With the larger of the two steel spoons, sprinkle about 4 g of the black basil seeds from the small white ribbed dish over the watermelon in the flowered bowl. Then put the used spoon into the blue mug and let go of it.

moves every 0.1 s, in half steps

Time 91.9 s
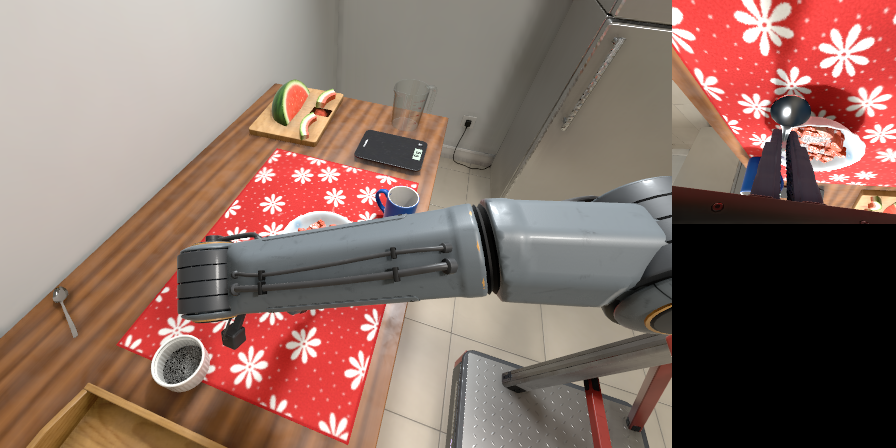C549 R499635330539578550422499562007e573551285

R572552446511566488500
R568554448508564489500
R557550457504552491500
R543546469502538491500
R523538482499522494500
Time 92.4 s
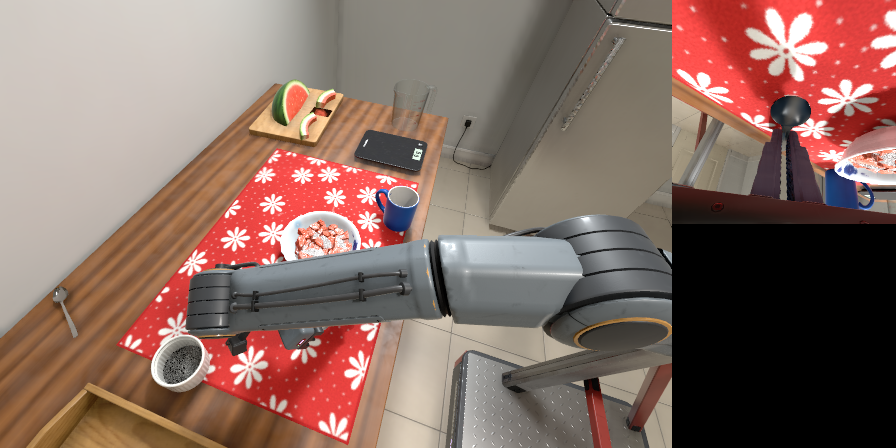C549 R513647319563571531456500590007e568564286

R510526493
R504512498
hold
R500500500
hold
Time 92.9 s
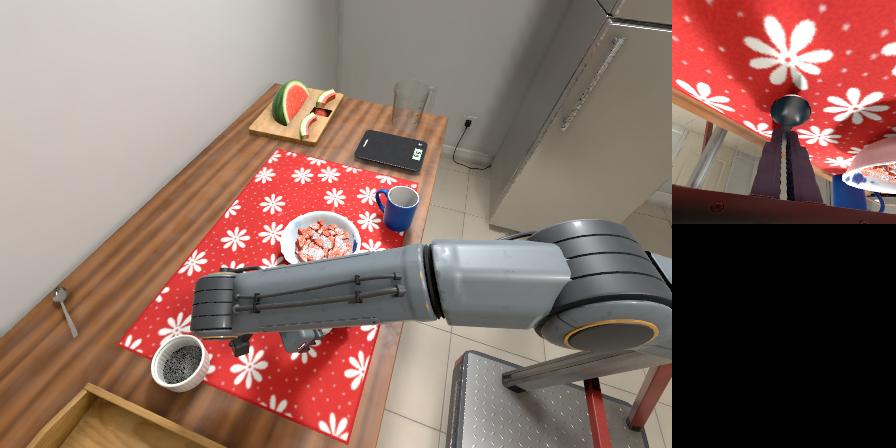C549 R514650319564571529458500591007e567566287

R500500500
R500508500
R500514500
R500518500
R500518500500500500519
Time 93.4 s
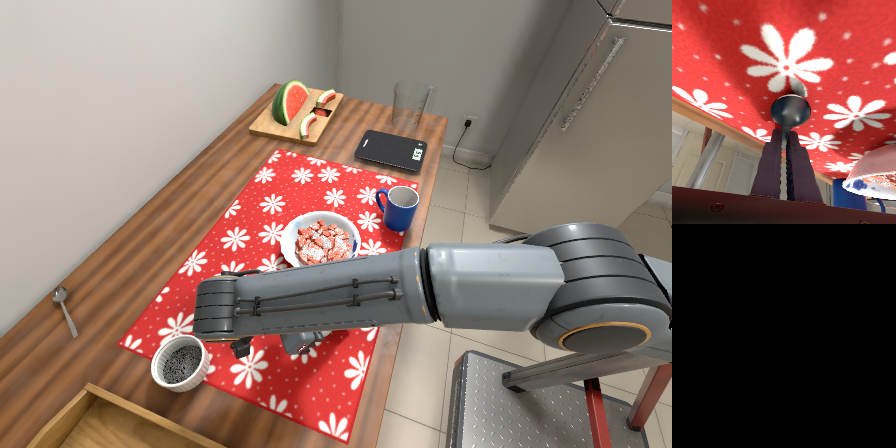C549 R514653319564571529458500591007e567567287

hold
hold
hold
hold
hold
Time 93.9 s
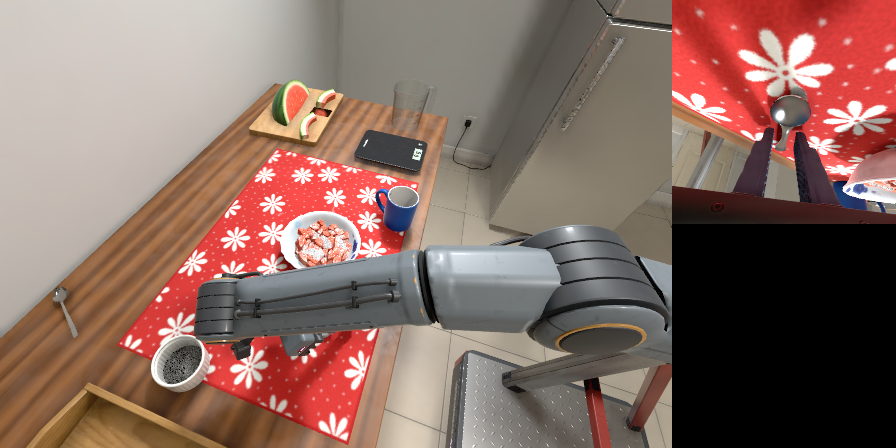C549 R514654319564571529458500591026e567568287

hold
hold
hold
hold
hold
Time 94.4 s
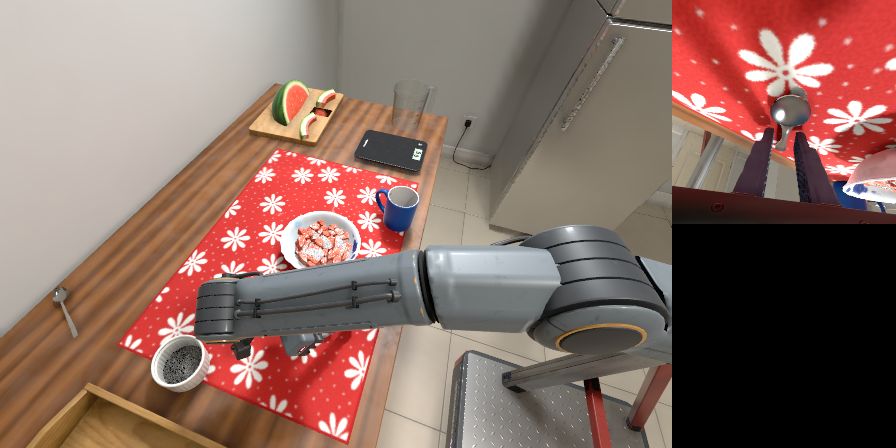C549 R514654319564571529458500591026e567568287

hold
R500492500
R500480500
R496462499500500503500
R487450498497498508500
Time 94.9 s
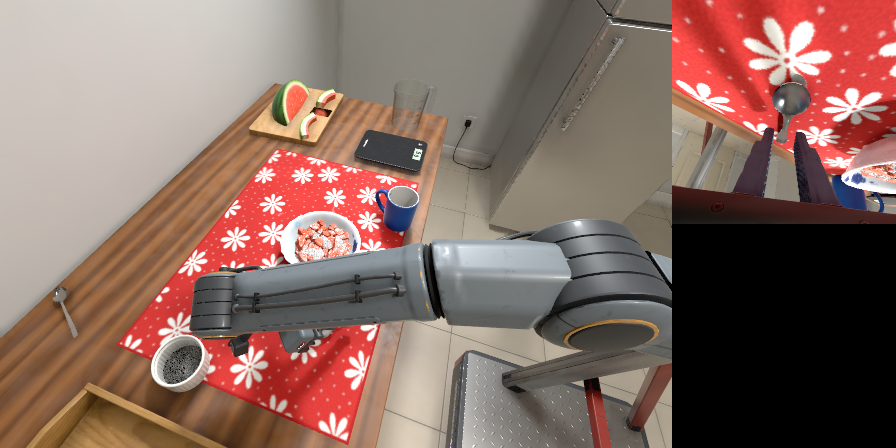C549 R513648319563572529458500591026e567566287

R467446491490496520500
R446454485483492532540
R422468477475488547540
R406484472470486557540
R395492470466486562540
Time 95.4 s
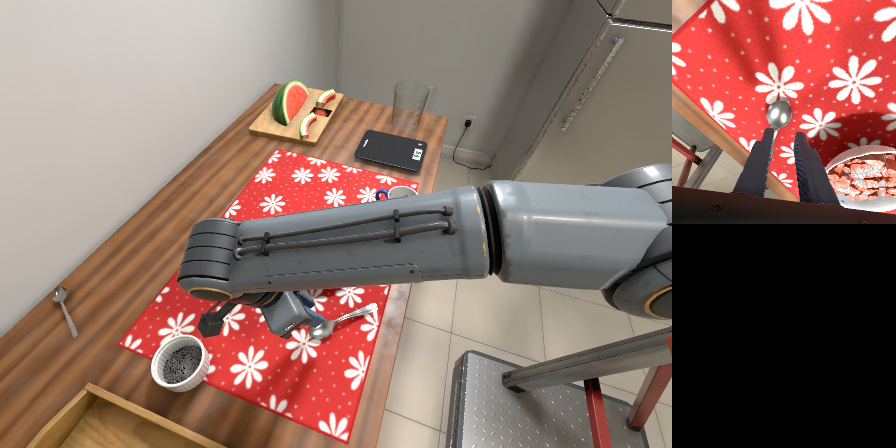C549 R495640313530594517449500586036e574550287

R391494469461486563540
R389494468458484563540
R391492469458484563540
R391492466456484562500
R391492469453486560500
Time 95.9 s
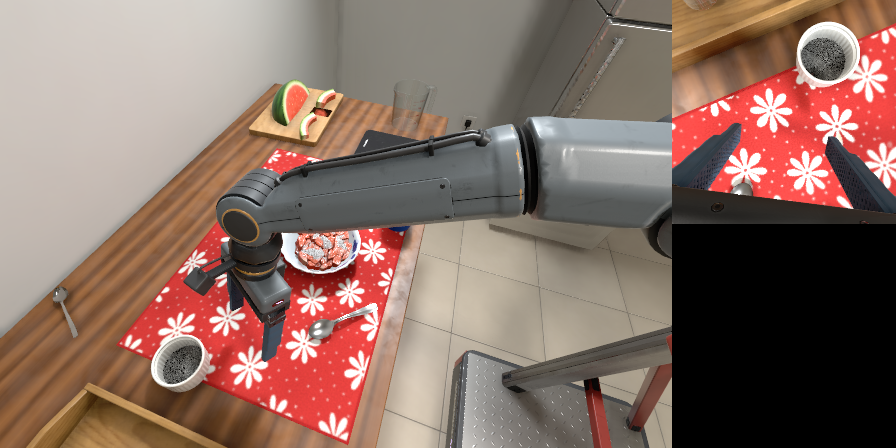C549 R468638305478596482437501578106e581539294

R390494470450486560500
R391494472450486557500
R401494476453486553500
R415496477459488545500
R440498483469492532500
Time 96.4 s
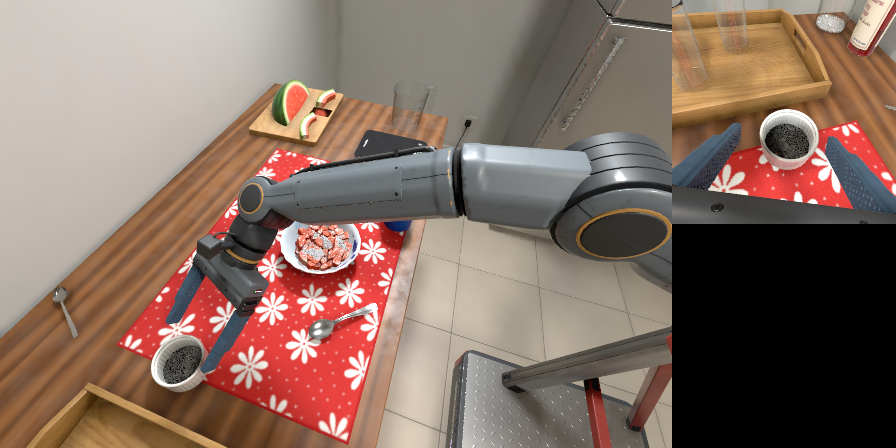C549 R443636298448565445428500569106e576554305

R461498489479496522500
R482498494489498512500
R494500498
hold
hold
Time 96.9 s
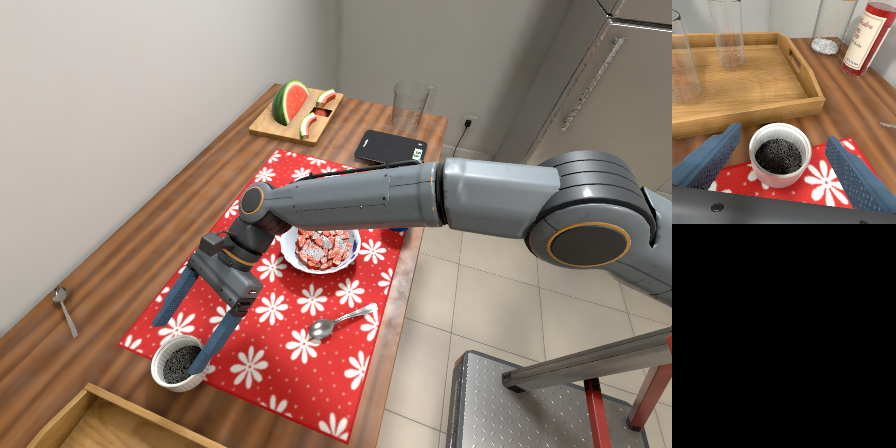C549 R440636297445558440427500568106e573561307

hold
hold
hold
hold
hold
